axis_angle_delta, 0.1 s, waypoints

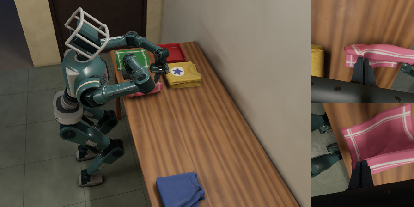R 308 -42 118, 9 -1 -100, 100 1 9, 2. L 464 -34 124, -14 1 -99, -99 1 14, 2. Base. Camera 15 -1431 1384, 22 67 -71, 96 -26 5

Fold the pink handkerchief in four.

right position: -0.1 -2.8 1.8; rotation: -0.17 0.49 0.86 2.5; gripper: 0.0
left position: 0.0 -2.9 2.0; rotation: 0.85 0.52 -0.10 3.5; gripper: 0.1
base: 0.0 0.0 0.0
